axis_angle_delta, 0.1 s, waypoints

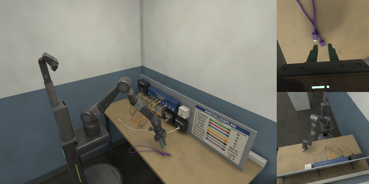R 459 -504 74, 13 -35 -93, 94 34 0, 29. Base. Camera -244 -1195 1053, 50 74 -45, 82 -57 -3

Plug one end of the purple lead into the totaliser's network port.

position: -2.2 -1.1 -0.4; rotation: 0.01 0.01 -1.00 6.3; gripper: 2.9
base: 0.0 0.0 0.0
